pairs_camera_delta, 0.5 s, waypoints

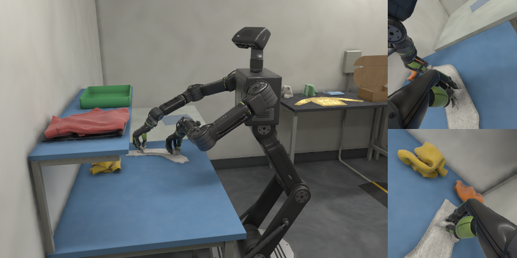R -312 109 1975, 0 95 32, -99 5 -14, 1, tips 15 37 125, 23 52 126, 4 53 126, -13 47 122, -28 49 109. L -99 128 1911, 0 94 33, 67 25 -70, 0, tips 15 -59 116, 26 -56 124, 2 -59 125, -12 -54 122, -27 -55 109. Base. Camera 1574, -1 -95 -31

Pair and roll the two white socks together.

R: position x=-2 y=+9 z=-5 rotation rx=+0.0 ry=+0.0 rz=+0.2 grip=-1 thumb thumb_x=+1 thumb_y=+19 thumb_z=-7 index index_x=-2 index_y=-11 index_z=-4 middle middle_x=+0 middle_y=-6 middle_z=-3 ring ring_x=+0 ring_y=+0 ring_z=+0 little little_x=+0 little_y=+1 little_z=+0 | L: position x=-3 y=+9 z=-5 thumb thumb_x=+6 thumb_y=-18 thumb_z=-14 index index_x=-6 index_y=+19 index_z=-9 middle middle_x=+2 middle_y=+12 middle_z=-5 ring ring_x=+0 ring_y=-1 ring_z=+0 little little_x=+0 little_y=-1 little_z=+0 | base forward=+0 left=+0 turn_left=+0.0
